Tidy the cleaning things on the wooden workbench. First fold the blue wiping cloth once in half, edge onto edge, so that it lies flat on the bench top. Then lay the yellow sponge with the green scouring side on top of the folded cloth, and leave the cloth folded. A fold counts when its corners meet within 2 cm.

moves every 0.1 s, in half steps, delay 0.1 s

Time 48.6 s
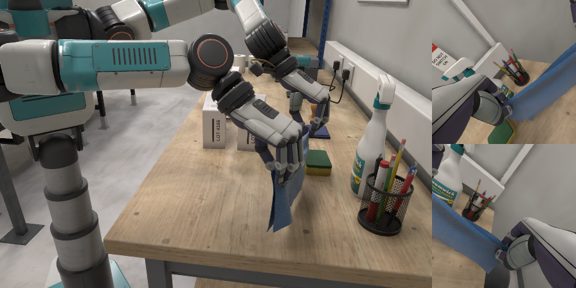C525 R525565366513599494588486455000t522542621i521557622m504555623r488556619l472557607e415519362 L549565414506600497411507545000t521458621i521442622m504445623r487444619l472443607e504490502

hold
R500500500 L500500500
R503500501 L501500502
hold
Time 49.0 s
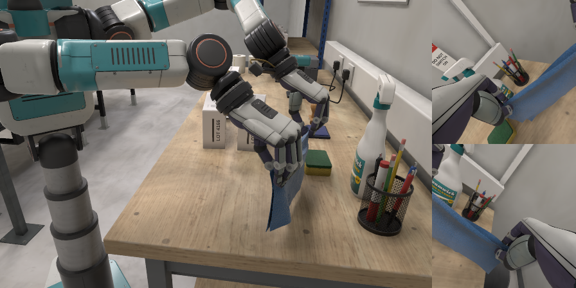C525 R524565366513599494588486455000t522542621i521557622m504555623r488556619l472557607e415519362 L549565413506600497411507546000t521458621i521442622m504445623r487444619l472443607e504490502

hold
hold
hold
L499498498
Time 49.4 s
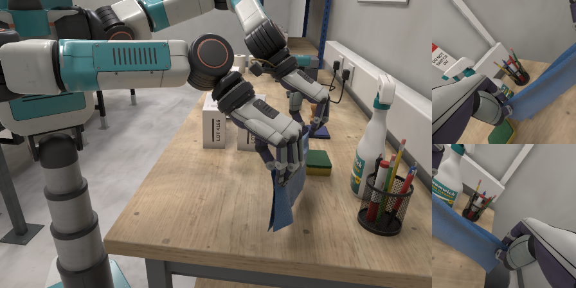C525 R525565366513599494588486455000t522542621i521557622m504555623r488556619l472557607e415519363 L549565414506600497411507545000t521458621i521442622m504445623r487444619l472443607e504490502

hold
hold
hold
hold
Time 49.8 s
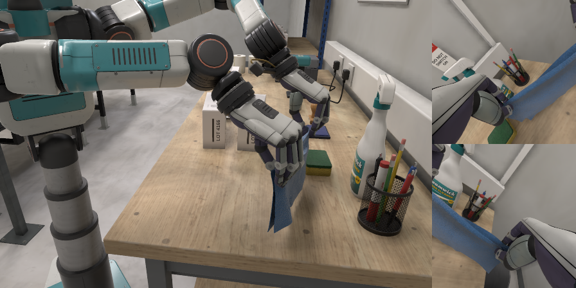C525 R524565366513599494588486455000t522542621i521557622m504555623r488556619l472557607e415519363 L549565414506600497411507545000t521458621i521442622m504445623r487444619l472443607e504490502

hold
hold
hold
hold
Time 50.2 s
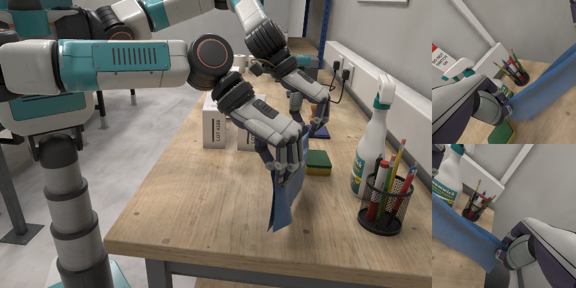C525 R524565366513599494588486455000t522542621i521557622m504555623r488556619l472557607e415519363 L549565414506600497411507545000t521458621i521442622m504445623r487444619l472443607e504490502

R496502502 L496502502
R496504505 L494508501
R490510508 L489512504
R486516508 L485516506
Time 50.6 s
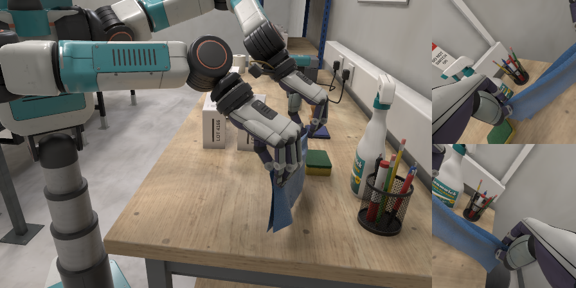C525 R524566367513599494588486455000t522542621i521557622m504555623r488556619l472557607e415519362 L548566414506600497411507545000t521458621i521442622m504445623r487444619l472443607e504491502

R482518505e488516486 L483520507
R479516507 L480522509
R478516510 L478522510
R479514512 L478520510
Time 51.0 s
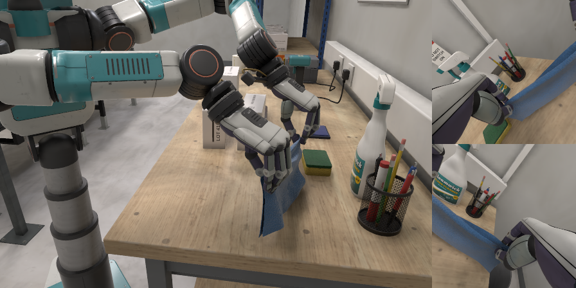C525 R520570368513599494588486455000t522542621i521557622m504555623r488556619l472557607e413522360 L544571416506600497411507545000t521458621i521442622m504445623r487444619l472443607e504493504

R481512511 L481516511
R482508510 L482514510
R487504509 L489510508
R492502507 L492508507
